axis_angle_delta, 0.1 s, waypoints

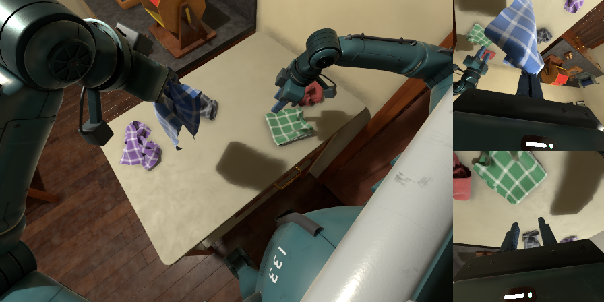R 433 -229 983, 27 22 -94, -64 77 0, 40. L 457 53 1244, 46 -37 -81, 84 48 26, 3. Base. Camera 153 85 1505, 41 -17 -90, -56 -83 -9

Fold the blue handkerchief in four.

right position: 0.4 0.6 0.0; rotation: 0.67 -0.34 0.66 3.8
left position: 0.3 0.2 0.1; rotation: -0.43 0.48 0.76 5.9; gripper: 0.5
base: 0.0 0.1 0.0
